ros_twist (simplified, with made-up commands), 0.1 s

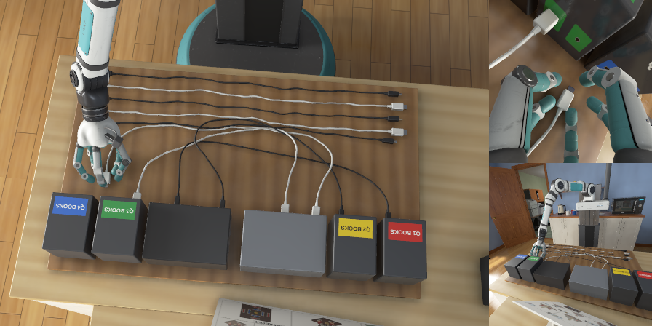R 677 -335 41, 72 9 -69, -9 -97 -22, 48, tips 0 -33 146, 31 -10 146, 19 26 147, -16 25 146, -28 -11 146. Base. Camera 1075 31 1412, -31 -2 -95, -7 100 0

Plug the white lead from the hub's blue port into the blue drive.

twist: {linear: {x: 0.000, y: 0.000, z: -0.020}, angular: {x: 0.00, y: 0.00, z: 0.00}}
gripper: {position: 0.035}
thumb: {thumb_x: 0.000, thumb_y: 0.041, thumb_z: 0.000}
index: {index_x: -0.031, index_y: 0.011, index_z: 0.000}
middle: {middle_x: -0.021, middle_y: -0.032, middle_z: 0.000}
ring: {ring_x: 0.030, ring_y: -0.030, ring_z: 0.000}
little: {little_x: 0.043, little_y: 0.001, little_z: 0.003}
cmd_vel: {linear: {x: 0.000, y: 0.000}, angular: {z: 0.00}}
